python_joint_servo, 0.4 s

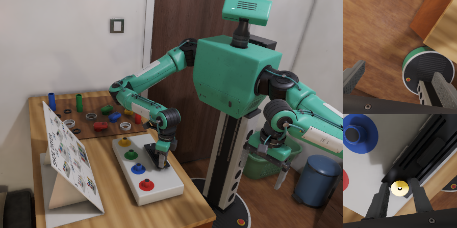R joints 63 16 -78 105 66 -100 146, 477 17 91, -1 -1 -100, -88 -47 1, 35. L joints 60 73 -43 121 92 -110 45, 453 398 280, 0 0 -100, 0 -100 0, 110. Torso joints 678. Base. Camera 1152 627 833, -65 -58 -49, -70 70 11
right.servo_j([1.100, 0.287, -1.360, 1.840, 1.152, -1.754, 2.546])
right.gripper.move(0.035)
left.servo_j([1.050, 1.274, -0.756, 2.117, 1.603, -1.917, 0.786])
left.gripper.move(0.110)
torso.move(0.678)
base.move(0.000, 0.000, 0.000)

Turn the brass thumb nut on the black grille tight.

right.servo_j([1.178, 0.299, -1.445, 1.842, 1.210, -1.685, 1.864])
left.servo_j([1.051, 1.273, -0.755, 2.116, 1.604, -1.919, 0.787])
